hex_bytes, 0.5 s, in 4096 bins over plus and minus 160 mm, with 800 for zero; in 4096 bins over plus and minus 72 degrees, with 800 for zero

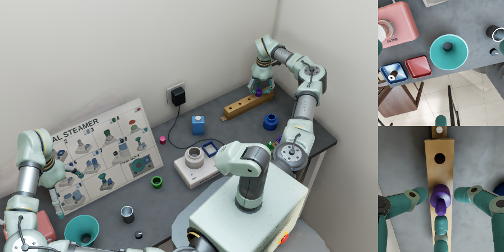R 283 1288 1269, 0 100 0, 0 0 -100, 38, tips 0 -27 147, 23 13 147, -23 14 147. L -419 1093 650, 0 100 0, 70 0 72, 142, tips 0 82 147, 71 -41 147, -71 -41 147. Base. Camera 1378, -1 77 64, 100 2 0

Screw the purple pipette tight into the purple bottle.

8017F6851800800800C7380083B8007C57E88018357E7801800800800800800800000800800800800800800800800800800800800
